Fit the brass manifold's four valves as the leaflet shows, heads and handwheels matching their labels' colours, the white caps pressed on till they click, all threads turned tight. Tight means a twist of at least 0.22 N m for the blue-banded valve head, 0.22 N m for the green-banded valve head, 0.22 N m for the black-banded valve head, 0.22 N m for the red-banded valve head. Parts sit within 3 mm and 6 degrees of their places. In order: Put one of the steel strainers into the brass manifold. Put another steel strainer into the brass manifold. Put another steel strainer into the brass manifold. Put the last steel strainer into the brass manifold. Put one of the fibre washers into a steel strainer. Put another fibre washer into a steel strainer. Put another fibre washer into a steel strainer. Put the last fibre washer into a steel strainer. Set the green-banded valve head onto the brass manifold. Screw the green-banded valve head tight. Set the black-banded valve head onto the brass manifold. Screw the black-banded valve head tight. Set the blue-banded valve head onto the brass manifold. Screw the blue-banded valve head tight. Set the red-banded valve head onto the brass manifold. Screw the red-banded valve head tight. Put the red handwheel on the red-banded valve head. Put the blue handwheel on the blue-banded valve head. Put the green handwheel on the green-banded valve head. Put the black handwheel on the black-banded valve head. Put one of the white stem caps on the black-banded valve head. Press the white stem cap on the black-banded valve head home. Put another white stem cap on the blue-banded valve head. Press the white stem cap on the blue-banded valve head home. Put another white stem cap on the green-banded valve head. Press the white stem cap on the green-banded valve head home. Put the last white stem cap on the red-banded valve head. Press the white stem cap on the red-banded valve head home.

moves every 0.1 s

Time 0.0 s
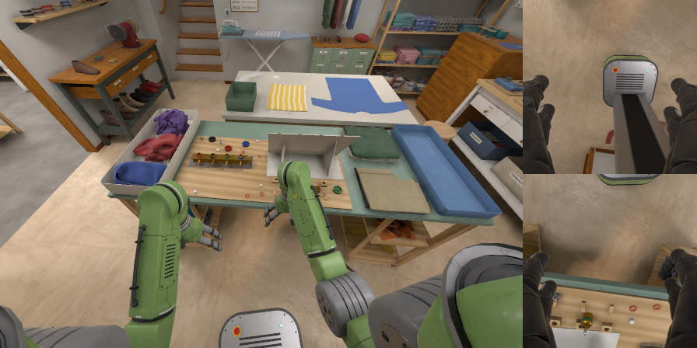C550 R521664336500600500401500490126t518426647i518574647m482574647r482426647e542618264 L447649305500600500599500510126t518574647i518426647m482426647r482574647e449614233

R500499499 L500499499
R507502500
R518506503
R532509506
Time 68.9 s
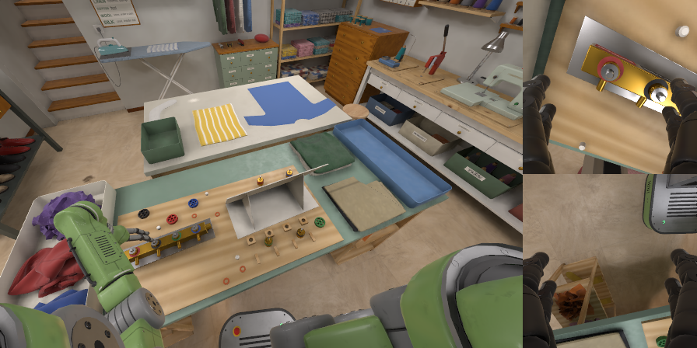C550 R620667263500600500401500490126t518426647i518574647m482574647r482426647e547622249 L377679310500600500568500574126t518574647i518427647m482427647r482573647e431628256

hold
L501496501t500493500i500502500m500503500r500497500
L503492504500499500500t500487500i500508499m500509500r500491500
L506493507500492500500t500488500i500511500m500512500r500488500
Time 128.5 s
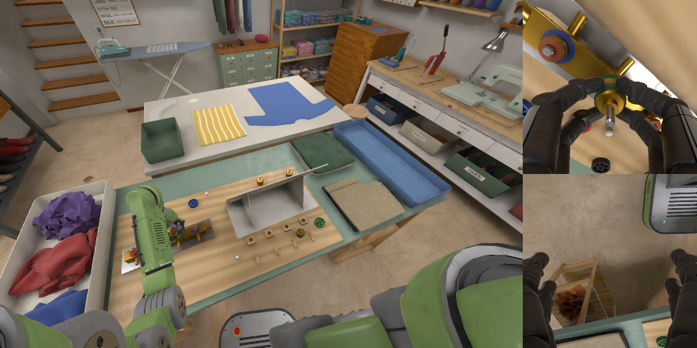C550 R620668263500600500401500490126t518426647i518574647m482574647r482426647e547621249 L410685330500600500454500411011t519513646i518486645m482487645r482514646e439642261

L499500499500523500500i501514495m501511496r501488495
L499500499500547500500t499490496i501514494m501511496r501487495
L499500499500555500500i501515494m501511496r501487495
L499500499499555500500i501515494m501512495r501487495
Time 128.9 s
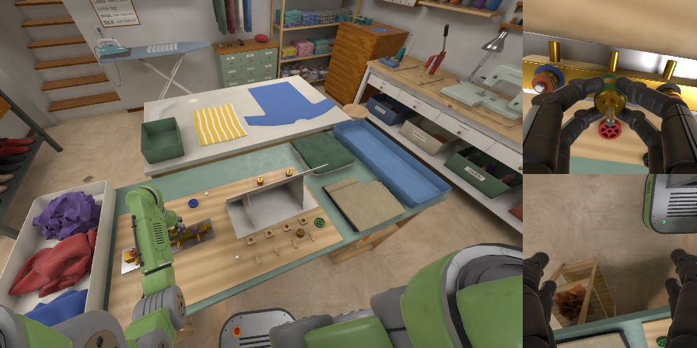C550 R620668263500600500401500490126t518426647i518574647m482574647r482426647e546621249 L410685330500600500409500458011t519513645i518486645m482487646r482513646e439641261

L499500499499555500500i501515494m501512495r501487495
L499500499500555500500i501515494m501512495r501488495
L499500499500555500500i501515494m501512495r501488495
L499500499500555500500i501515494m501512495r501488495
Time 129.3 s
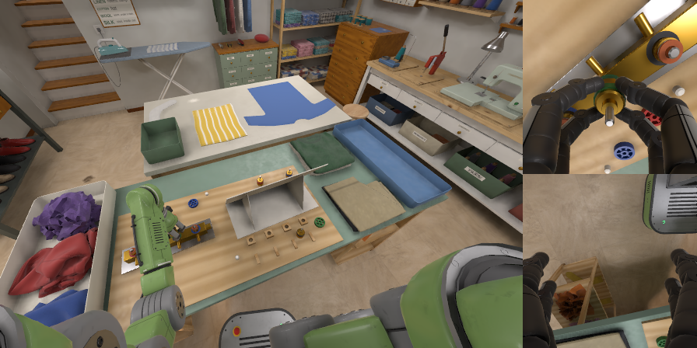C550 R620668263500600500401500490126t518426647i518574647m482574647r482426647e546621249 L410685330500600500408500538011t519513645i518486646m482487645r482513646e439639260

L499500499500555500500i501515494m501512495r501488495
L499500499500556500500i501515493m501512495r501489495
L499500499500555500500i501515493m501512495r501489495
L499500499500555500500i501515494m502512495r502489496
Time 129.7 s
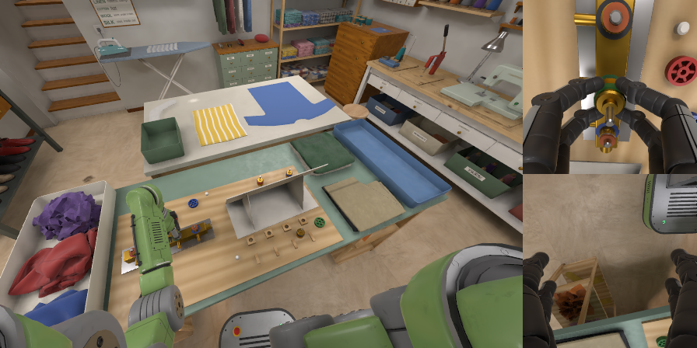C550 R620668263500600500401500490126t518426647i518574647m482574647r482426647e546621249 L410685329500600499467501594010t519513645i518486645m482487645r482513645e439637260

L499500500500555500500i502515494m502512495r502489496
L499500500501555500500i502515494m502512495r502489496
L499500499501555500500i502515494m502512495r502488495
L499500499500555500500i502515494m502512496r502488496
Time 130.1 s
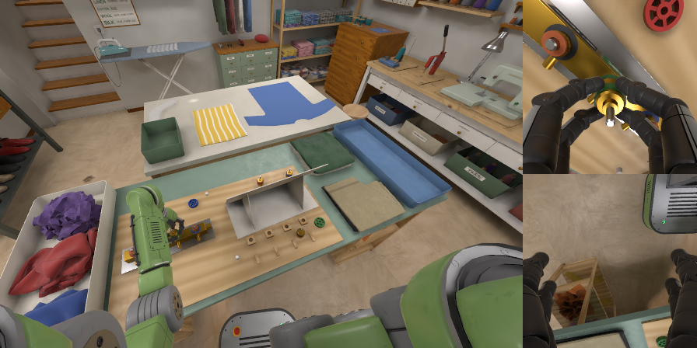C550 R620668263500600500401500490126t518426647i518574647m482574647r482426647e546621249 L410686330500600500548500588010t519513646i518487645m482487645r482513646e439635260

L499500500500555500500i502515494m502511496r502488496
L499500500501555500500i502515494m502511496r502488496
L499500500501555500500i502515494m502512496r502488496
L499500500500552500500i502515494m502512495r502488495
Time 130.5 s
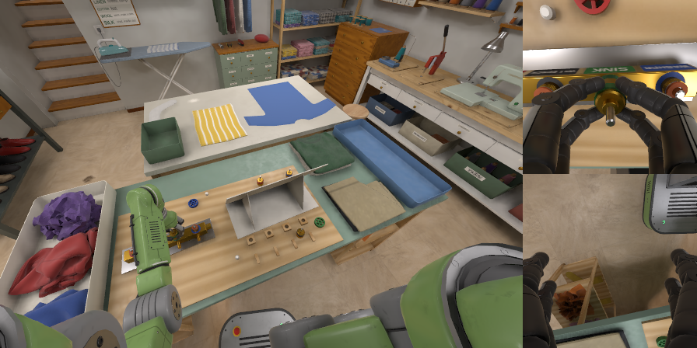C550 R620668263500600500401500490126t518426647i518574647m482574647r482426647e546621249 L410686330500600500597500524010t519513646i518487645m482488646r482514646e439632260

L499500500500532500500i502515494m502511495r502488495
L500500500501511500500i502514494m502511495r502488495
Li502514494m502511495r502488495
Li502514494m502511496r502488496
Lt499493497i501511496m502508497r502491497
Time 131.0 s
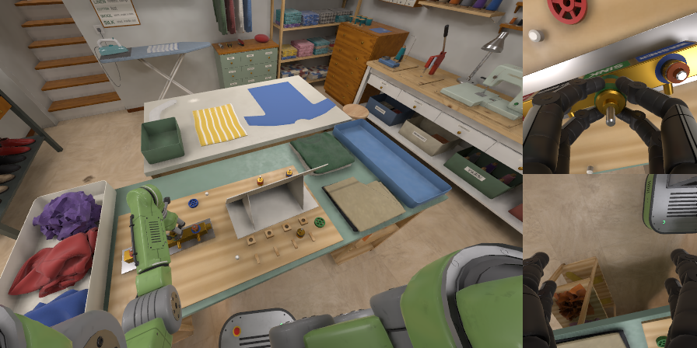C550 R620668263500600500401500490126t518426647i518574647m482574647r482426647e547621249 L410686330500600500600500505012t519514646i518486646m482487645r482515646e440631259

Lt500498499i501504499m501503499r501497499
L500500500500499500500t500501500i500499500m500499500r500501500
Lt500501500i500499500m500499500r500501500
L500501500500499500500t500501500i500498500m500498500r500501500
Lt500502500i500498500m500498500r500502500
L500500500500495500500t499506500i500494500m500493500r500506500
L500500500500474500500t499510500i500490500m500489500r500509500
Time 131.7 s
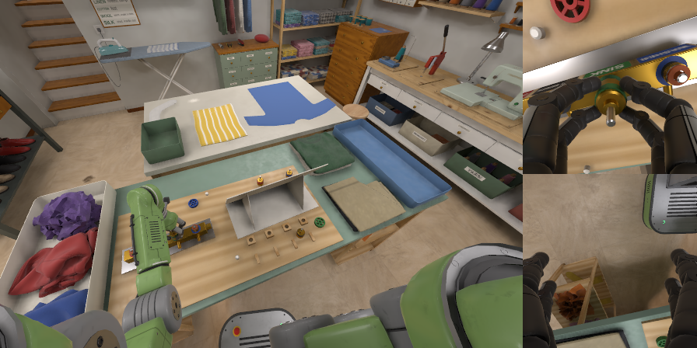C550 R620668263500600500401500490126t518426647i518574647m482574647r482426647e547621249 L410686330500600500599500514022t519519646i518481646m482482646r482519646e440631259

L500500500500453500500t499509500m500489500r500510500
L500499499500443500500t500504501i500496501m500495501r500505501
L500499498500441500500r500501501
L500499499501441500500t500499500r500499500
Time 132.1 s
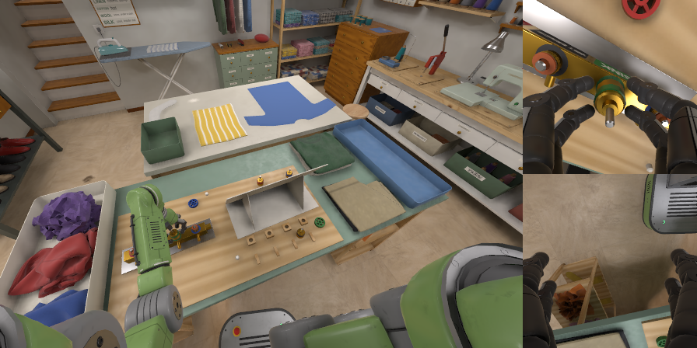C550 R620668263500600500401500490126t518426647i518574647m482574647r482426647e547621248 L410686330500600500555500584034t519525647i518475647m482475646r482526647e439634259

L500499499500442500500
L500499499500442500500
L500499499500441500500
L500499499500441500500
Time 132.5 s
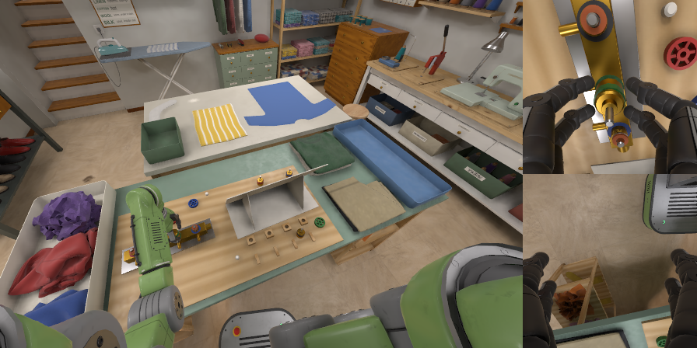C550 R620668263500600500401500490126t518426647i518574647m482574647r482426647e547621249 L410685329500600500470500595033t519525646i518476647m482475647r482525646e439636260

L500499499500441500500
L500500499500441500500
L500499499500442500500
L500499499500442500500
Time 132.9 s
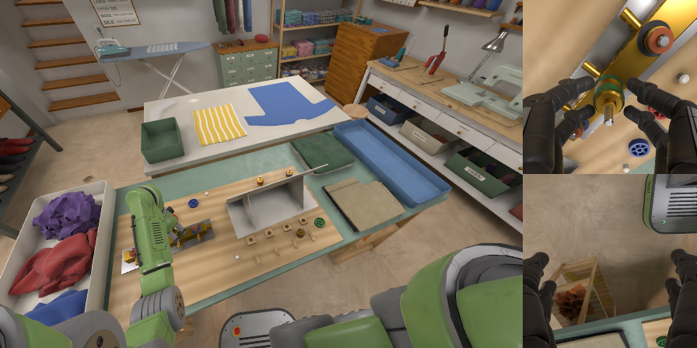C550 R620668263500600500401500490126t518426647i518574647m482574647r482426647e547621249 L410685329500600500407500537033t519525646i518476647m482475647r482525646e439638260

L500499500500441500500
L500499499500441500500
L500499499500442500500
L500499499500442500500
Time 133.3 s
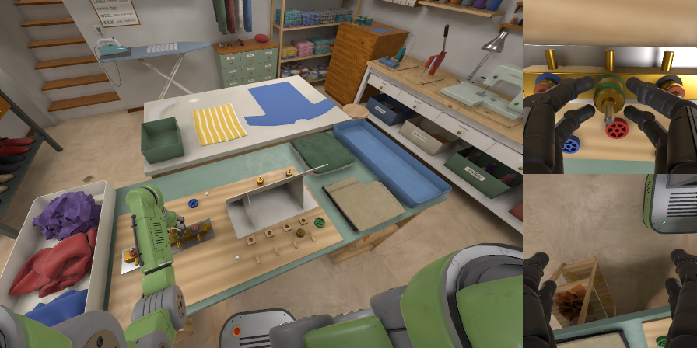C550 R620668263500600500401500490126t518426647i518574647m482574647r482426647e547621249 L410685330500600500413500451033t519525646i518476647m482475647r482525646e439640261

L500499499500441500500
L500499499500441499500
L500499499500441500500
L500499499500442500500
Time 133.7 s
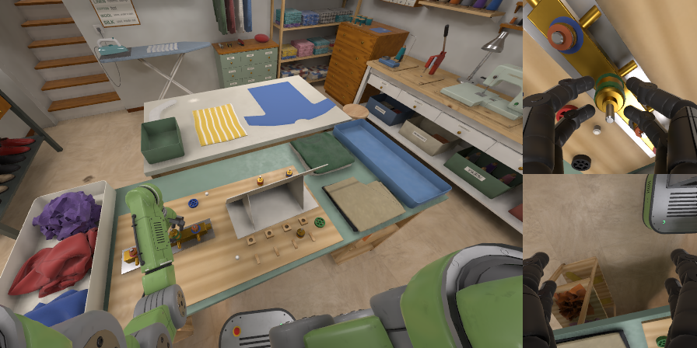C550 R620668263500600500401500490126t518426647i518574647m482574647r482426647e547621249 L410685329500600499483499401033t519525646i518476647m482475647r482525646e439642261

L500499499501442500500
L500499499501441500500
L500499499500442500500
L500499499500442500500
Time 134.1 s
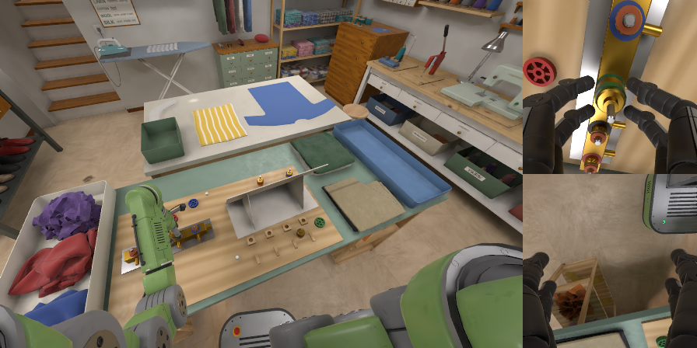C550 R620668263500600500401500490126t518426647i518574647m482574647r482426647e547621249 L410685330500600500566500425033t519525646i518476647m482475647r482525646e439643261

L500499499500446500500
L500499499500466500500
L500499499500488500500
hold
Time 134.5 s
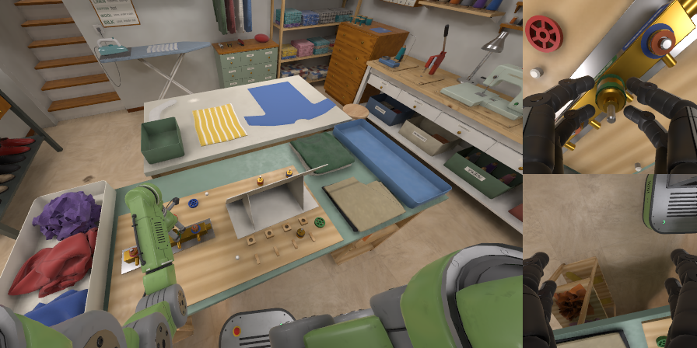C550 R620668263500600500401500490126t518426647i518574647m482574647r482426647e547621248 L410684330500600500591500458033t519525646i518476647m482475647r482525646e439644262

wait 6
Lt500496500i500505500m500505500r500495500
hold
Lt500496500i500505500m500505500
L500499498500501500500t500496500i500505500m500505500r500495500
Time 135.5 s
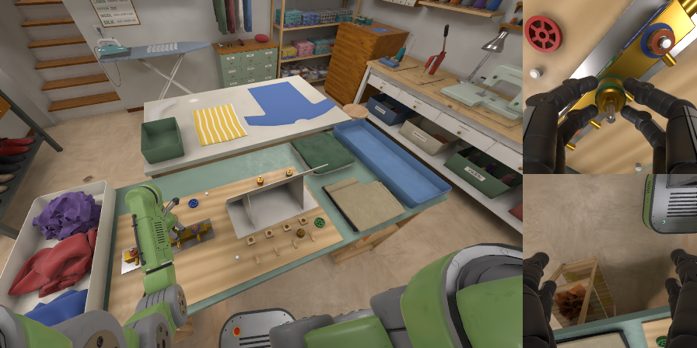C550 R620668263500600500401500490126t518426647i518574647m482574647r482426647e547621248 L410685330500600500591500458025t519521646i518480647m482480647r482520646e439644262

Lt500496500i500505500m500505500r500495500
Lt500496500i500505500m500505500
Lt500501500i500501500m500505500r500495500
Lt500501500m500505500r500501500
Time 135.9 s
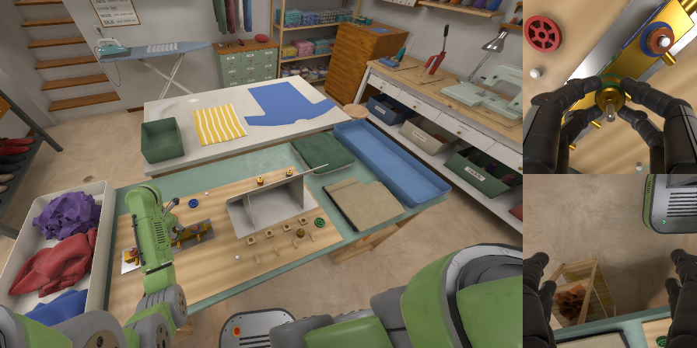C550 R620668263500600500401500490126t518426647i518574647m482574647r482426647e547621248 L410684329500600500590500457019t519518647i518483647m482485647r482516647e439644262

L500500499500501500500t500498499i500505498m500503499r500497499
L501500499500505500500t500493498i500511496m500508497r500492497
L501500499500525500500t500490497i500514495m500511495r500487495
L500499499500547500500
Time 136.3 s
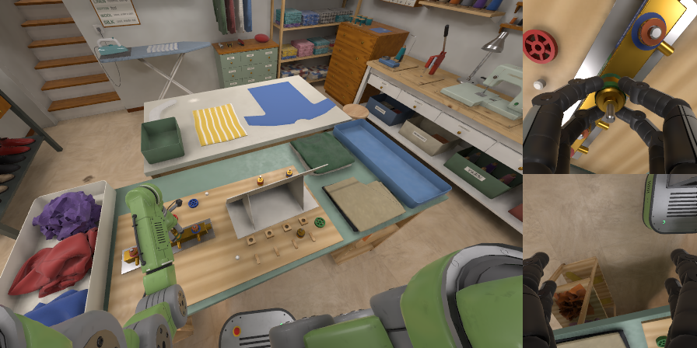C550 R620668263500600500401500490126t518426647i518574647m482574647r482426647e547621248 L410685329500600499576500435014t519515646i518485646m482488646r482514646e439643261

L500499499500557500500i500513495m500510495
L501499499500558500500t499492497i500514494m500512495r500488495
L501499499500558500500t499491496i500516493m500513494r500487494
L500499499500559499500t499490496i500517493m500514494r500486494
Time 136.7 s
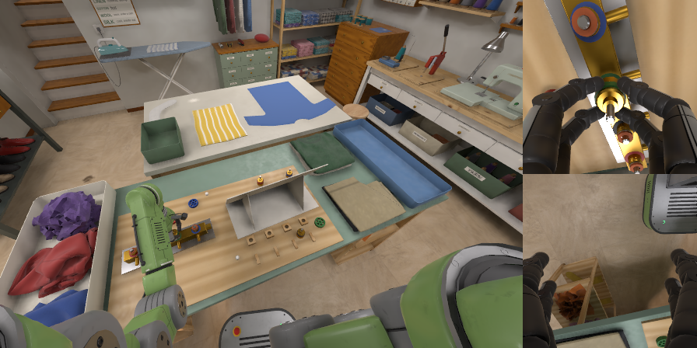C550 R620667263500600500401500490126t518426647i518574647m482574647r482426647e547621248 L410685329500600500498500400013t519515646i518486646m482488646r482513645e439642261

L500499499500559500500
L500499498500559500500
L500499498500559500500
L500499498500558500500
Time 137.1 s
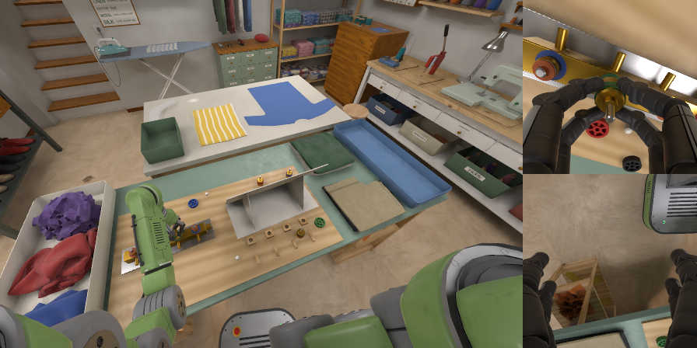C550 R620668263500600500401500490126t518426647i518574647m482574647r482426647e547621248 L410685329500600500421500439012t519514645i518486646m482488646r482513645e439641260

L500499498500558500500
L500499498500558500500
L500499498500558500500
L500499498500559500500
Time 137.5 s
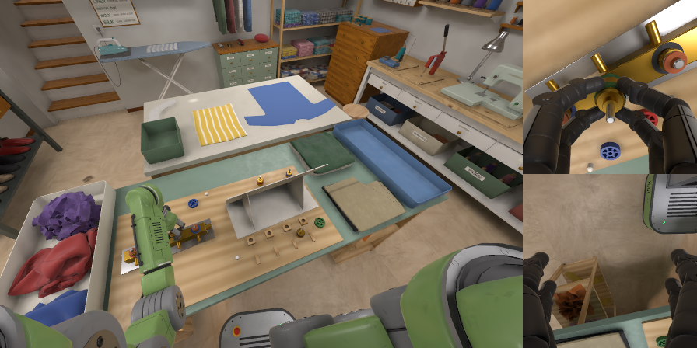C550 R620668263500600500401500490126t518426647i518574647m482574647r482426647e547621248 L410685329500600500403500523012t519514646i518486646m482488646r482513645e439639260

L499499499500559500500
L499499499500558500500
L499498499501558500500
L499499499501559500500
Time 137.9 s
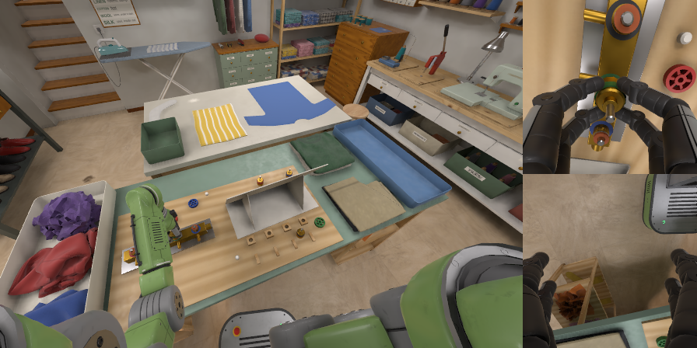C550 R620668263500600500401500490126t518426647i518574647m482574647r482426647e546621248 L410685329500600500456500590012t519514645i518486646m482488646r482513645e439637260

L499499499500559500500
L499498499500559500500
L499499499501559500500
L499499499501559500500
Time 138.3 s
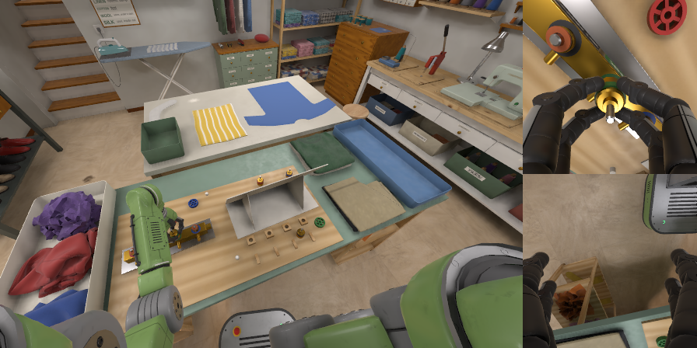C550 R620668263500600500401500490126t518426647i518574647m482574647r482426647e547621248 L410685329500600500542500591012t519514646i518486646m482488646r482513645e440634259

L499498500500558500500
L499498500500559500500
L500499500500559500500
L500499500501554500500
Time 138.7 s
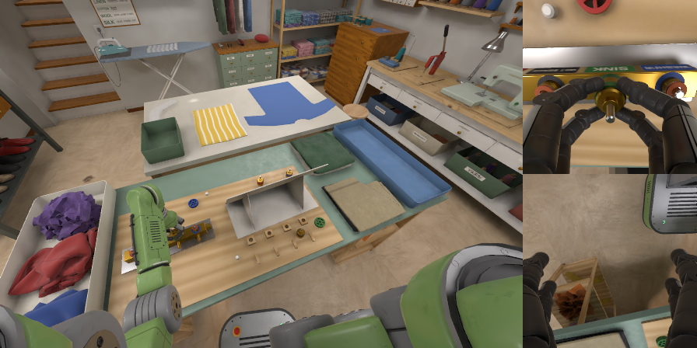C550 R620668263500600500401500490126t518426647i518574647m482574647r482426647e547621249 L410685329500600499597500525012t519514645i518486646m482488646r482513645e440631259

L500498500501534500500
L500498500500512500500
Lt499493497i500513495m500511495r500489496
Lt499494498i500512496m500509496r500491497
Li500512495m500510496r500490496
Lt499497499i500507497m500505498r500495498
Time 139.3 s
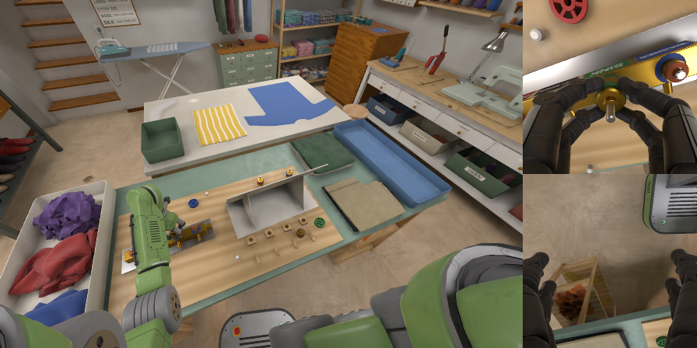C550 R620668263500600500401500490126t518426647i518574647m482574647r482426647e547621249 L410685329500600500600500506013t519515646i518486646m482488646r482513646e440630259

Lt499504500i500497499m500495500r500504500
Lt499509501i500490501m500488501r500510501
L500499499500499500500t500509501i500490501m500488501r500511501
Li500491501m500489501r500510501
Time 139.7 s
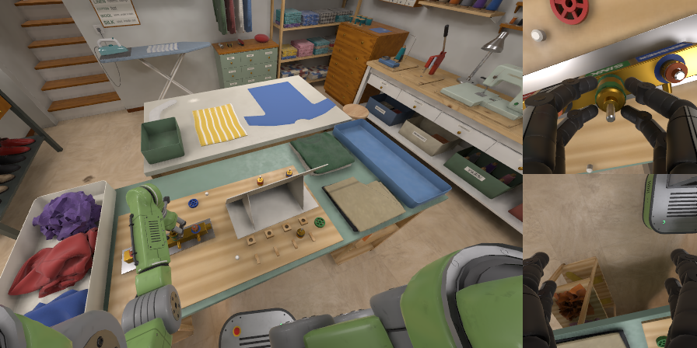C550 R620668263500600500401500490126t518426647i518574647m482574647r482426647e547621249 L410685330500600500600500506030t518524647i518477647m482477647r482523647e440630259

L501500499500495500500t500502500i500496500m500496500r500504500
L501500499500475500500i500499500m500499500r500501500
L500500499500453500500m500501500r500499500
L499500499500443500500
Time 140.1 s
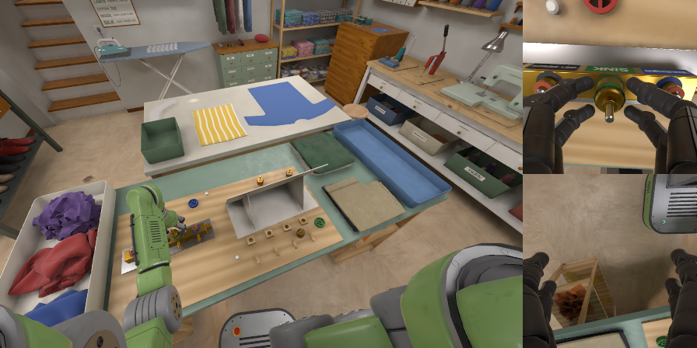C550 R620668263500600500401500490126t518426647i518574647m482574647r482426647e547621249 L410685330500600500586500552034t518525647i518475647m482475647r482525647e440632259

L500499499500441500500
L500499499500442500500
L500499499501442500500
L500500499500441500500
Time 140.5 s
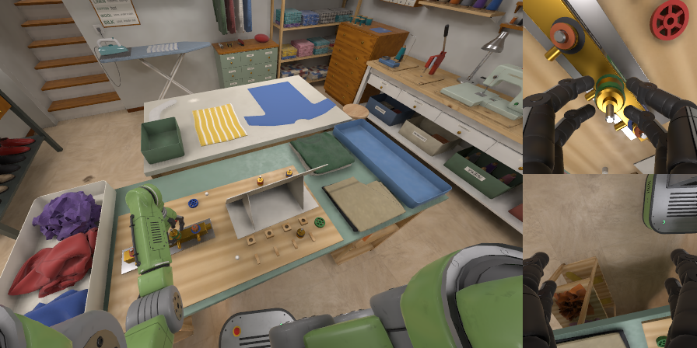C550 R620668263500600500401500490126t518426647i518574647m482574647r482426647e547621248 L410685329500600500514500599033t518525647i518475647m482475647r482525647e440635259

L500500499500441500500
L500499499500442501500
L500499499500442500500
L500499500500441500500
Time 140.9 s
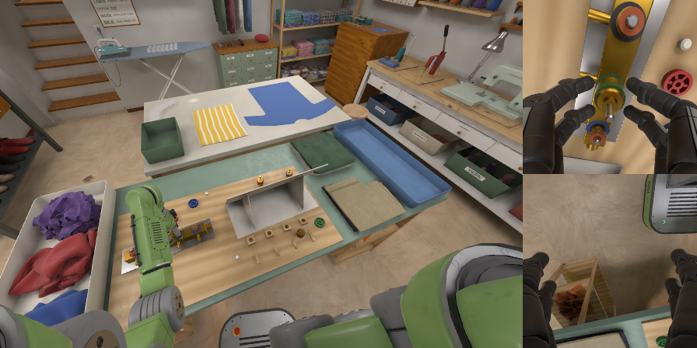C550 R620668263500600500401500490126t518426647i518574647m482574647r482426647e547621249 L410685329500600500432500573033t518525647i518475647m482475647r482525647e439637260

L500500499500441500500
L500500499500442500500
L500500499500442500500
L500499499500441500500
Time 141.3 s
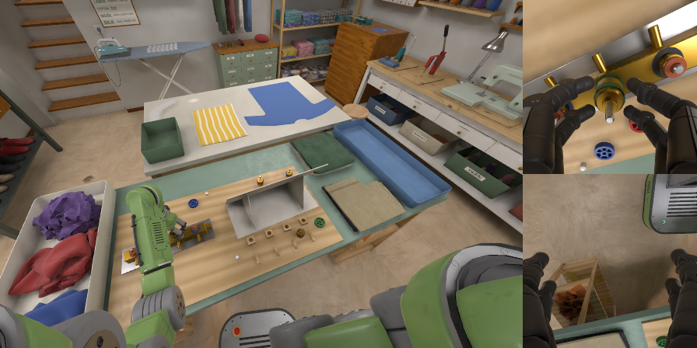C550 R620668263500600500401500490126t518426647i518574647m482574647r482426647e547621249 L410685329500600500400500493033t518525647i518475647m482475647r482525647e439639260

L500499499500441500500
L499499499500442500500
L500500499500442500500
L500500499500441500500
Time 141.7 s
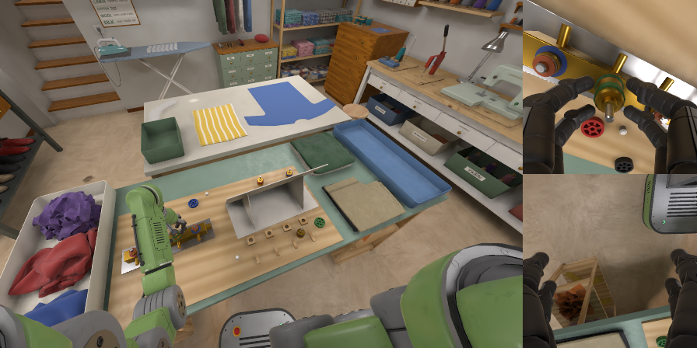C550 R620668263500600500401500490126t518426647i518574647m482574647r482426647e547621249 L410685329500600499442499418033t518525647i518475647m482475647r482525647e439641261

L500499499501441500500
L500499499501442500500
L500499499500442500500
L500500499500441500500
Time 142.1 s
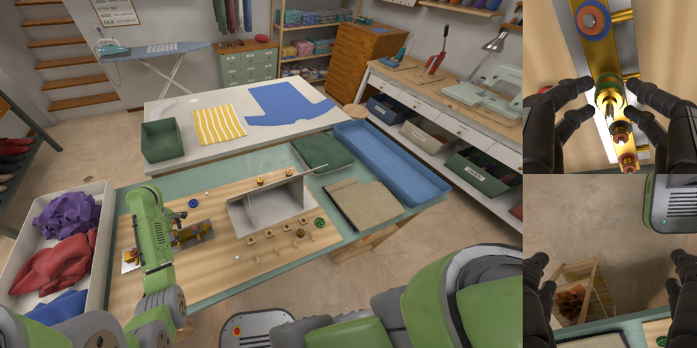C550 R620668263500600500401500490126t518426647i518574647m482574647r482426647e547621249 L410685329500600500527500404033t518525647i518475647m482475647r482525647e439643261

L500500499500441500500
L500500499500441500500
L500499499501445500500
L500499499501466500500
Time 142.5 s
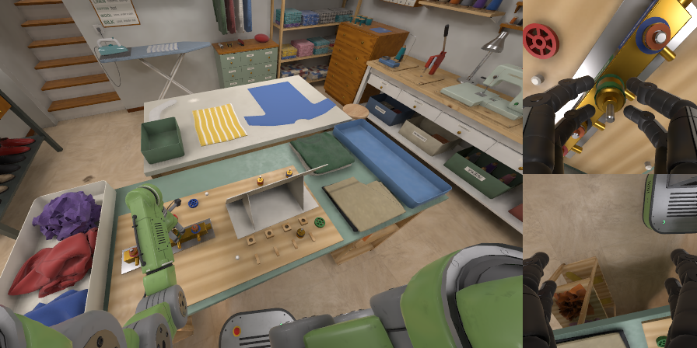C550 R620668263500600500401500490126t518426647i518574647m482574647r482426647e547621248 L410685329500600500589500454033t518525647i518475647m482475647r482525647e439644261

L500499499
hold
hold
Lt500497500i500504500m500503500r500497500
Lt500495500i500506500m500505500r500495500
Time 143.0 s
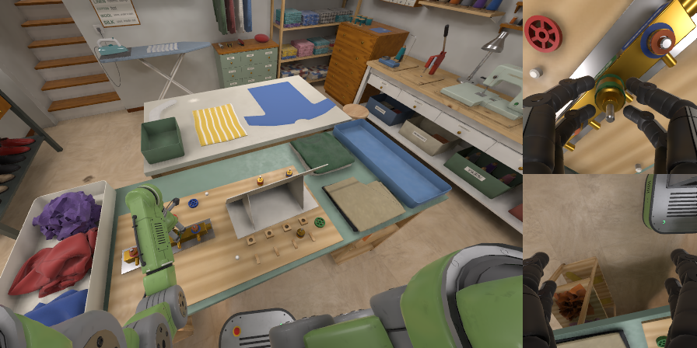C550 R620668263500600500401500490126t518426647i518574647m482574647r482426647e547621249 L410685329500600500591500458030t518523647i518477647m482477647r482523647e439644261

Lt500495500m500505500r500495500
L500499499500501500500t500495500i500506500m500505500r500495500
Lt500495500i500506500m500505500r500495500
Lt500495500i500506500m500505500r500495500
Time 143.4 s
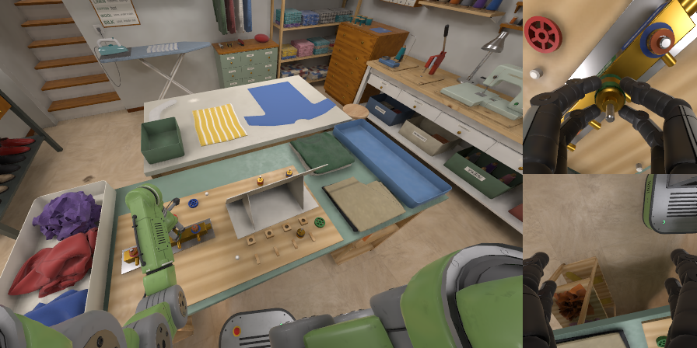C550 R620668263500600500401500490126t518426647i518574647m482574647r482426647e547621248 L410685329500600500590500457018t518517647i518483647m482482647r482518647e439644261

L500500499t500499500i500503500m500505500r500495500
L500500499500501500500t500498499i500503499m500502499r500498499
Lt500494498i500509497m500508497r500492497
L500500499500505500500t500491496i500513494m500512495r500488495
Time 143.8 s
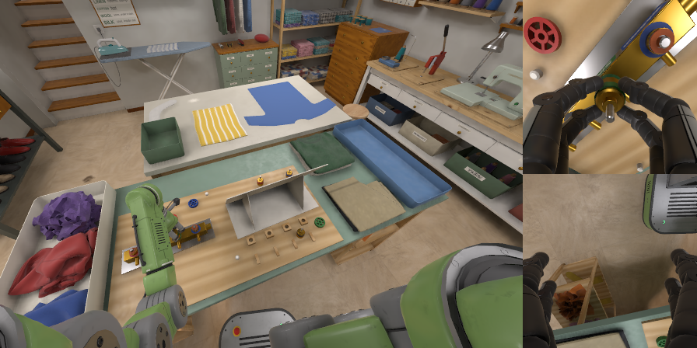C550 R620668263500600500401500490126t518426647i518574647m482574647r482426647e547621249 L410685329500600500589500455014t519515647i518486647m482485646r482516646e439644261

L500499499500525500500
L500499499500546500500
L500499499500556500500i500512496m500511496r500489496
L500499498500559500500t500492497i500513495m500512495r500487495
